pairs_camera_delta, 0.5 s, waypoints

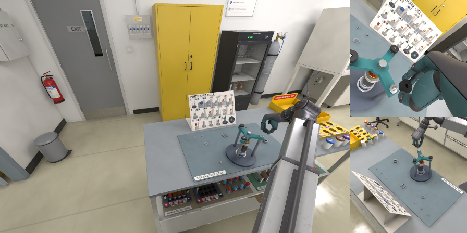R 518 75 777, 1 82 57, -22 -56 80, 22, tips 15 26 122, 24 63 123, 5 63 123, -8 29 64, -17 31 56. Base. Camera 757, 0 -82 -57

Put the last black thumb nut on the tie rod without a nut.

position x=-10 y=+10 z=+4 rotation rx=-0.1 ry=-0.3 rz=+0.2 grip=-14 thumb thumb_x=+0 thumb_y=+13 thumb_z=-4 index index_x=-1 index_y=-9 index_z=-2 middle middle_x=+1 middle_y=-7 middle_z=-3 ring ring_x=+0 ring_y=+0 ring_z=-2 little little_x=+0 little_y=+0 little_z=+1 | base forward=+0 left=+0 turn_left=+0.0
